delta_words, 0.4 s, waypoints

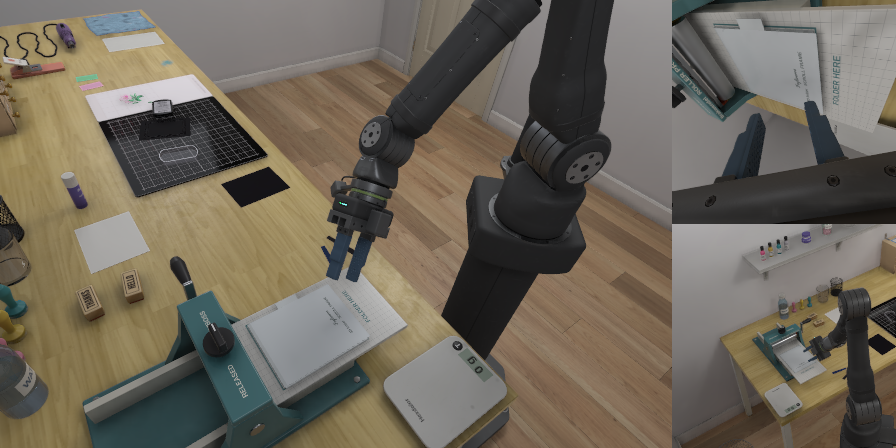R 43 527 438, -27 73 -63, 65 62 44, 42. Camera 671, 4 69 72, 100 -6 0

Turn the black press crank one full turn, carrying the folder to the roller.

R left 153 up 35 away 45 tipaway 7 ccw 1 tipright 15
